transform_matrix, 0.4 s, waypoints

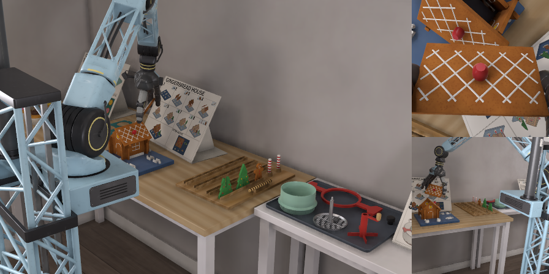R 607 537 213, -1 15 -99, 74 66 10, 134, tips 0 -80 176, 30 94 176, 0 77 179, -30 96 176. Camera -539 -1314 908, 58 73 -35, 79 -62 1
matrix: -0.672 0.741 -0.008 0.607 0.732 0.665 0.150 0.537 0.116 0.095 -0.989 0.213; gripper: 0.134; thumb: 0.000 -0.080 0.176; index: 0.030 0.094 0.176; middle: 0.000 0.077 0.179; ring: -0.030 0.096 0.176

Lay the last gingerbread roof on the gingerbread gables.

matrix: -0.304 0.952 -0.023 0.568 0.923 0.301 0.241 0.595 0.237 0.052 -0.970 0.230; gripper: 0.119; thumb: 0.000 -0.065 0.180; middle: 0.000 0.052 0.182; ring: -0.030 0.095 0.176
